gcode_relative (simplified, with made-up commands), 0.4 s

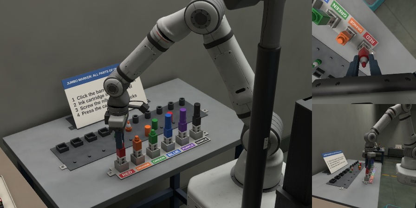R 408 300 111, 0 0 -100, -79 62 0, 23. Base. Camera -820 907 1036, 74 -45 -49, -52 -85 -1

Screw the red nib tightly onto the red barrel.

G91 G1 X-0.4 Y-0.2 Z0.6 A0.0 B0.1 C0.2 S35.5
